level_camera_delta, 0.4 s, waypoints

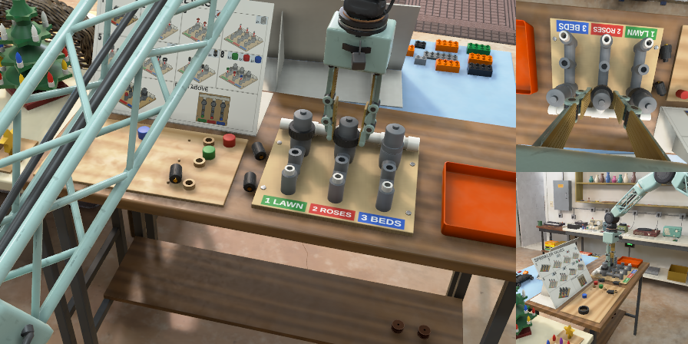R 207 773 1088, 0 100 0, -96 0 29, 53. Base. Camera 1662, 2 63 77, 100 -3 0

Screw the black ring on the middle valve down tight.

R500501500500499500511 B500500500
